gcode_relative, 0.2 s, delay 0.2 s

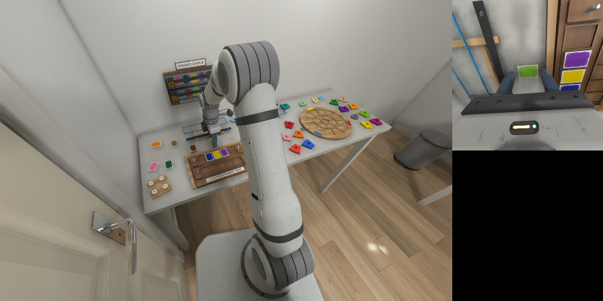R 594 114 848, 1 0 -100, -98 -22 -1, 55. Base. Camera 1 138 1444, 65 -10 -75, -15 -99 0

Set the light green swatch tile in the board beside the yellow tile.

G91 G1 X0.2 Y-0.1 Z-1.0 A0.0 B0.0 C0.0 S41.2
